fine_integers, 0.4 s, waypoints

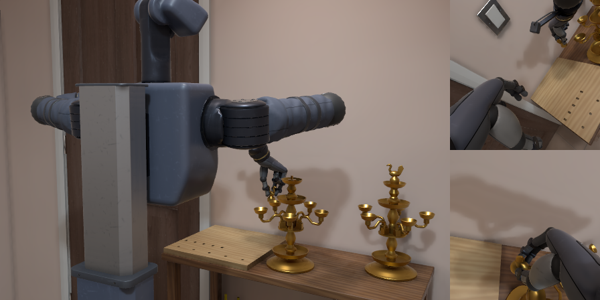R 587 -90 203, 0 1 -100, 87 -49 0, 12, tips 15 32 124, 23 59 126, 6 60 125, -10 43 56, -22 42 51. L 460 219 343, 0 0 -100, -87 50 0, 77, tips 15 -1 124, 24 -92 125, 6 -92 125, -10 -40 66, -21 -39 60. Base. Camera -876 -654 529, 89 45 -12, 45 -89 0
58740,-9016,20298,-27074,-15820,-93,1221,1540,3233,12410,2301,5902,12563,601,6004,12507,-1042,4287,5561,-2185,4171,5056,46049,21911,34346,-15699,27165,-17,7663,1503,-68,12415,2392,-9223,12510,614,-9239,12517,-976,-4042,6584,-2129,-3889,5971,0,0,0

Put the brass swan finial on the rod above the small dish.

50711,-16201,32399,-29414,-10433,133,0,1714,4762,11912,2224,5153,12304,596,5293,12204,-1056,4254,5566,-2109,4083,5109,46029,21955,34268,-15706,27159,-9,7708,1514,-30,12410,2396,-9177,12506,609,-9194,12517,-983,-4027,6513,-2107,-3891,5974,-3,0,-4
